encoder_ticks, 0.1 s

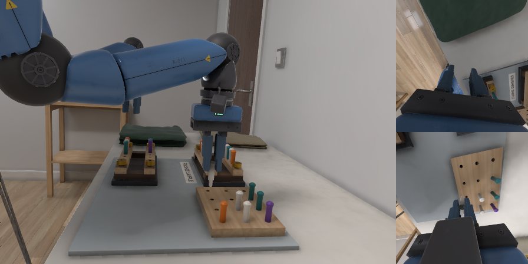R joints -10 14 93 0 -106 -64, 510 -139 897, 0 0 -100, 96 -28 0, 14. L joints 29 16 98 0 -113 -166, 464 431 939, 0 0 -100, 68 -73 0, 38. Torso joints 745. Base. Camera 232 -641 1067, 43 89 -18, 90 -42 7
1932,2204,3105,2046,836,1325,14,2381,2227,3158,2046,758,158,38,745,0,0,2048

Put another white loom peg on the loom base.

1851,2216,3092,2047,837,1407,0,2381,2228,3157,2046,758,158,38,745,0,0,2048
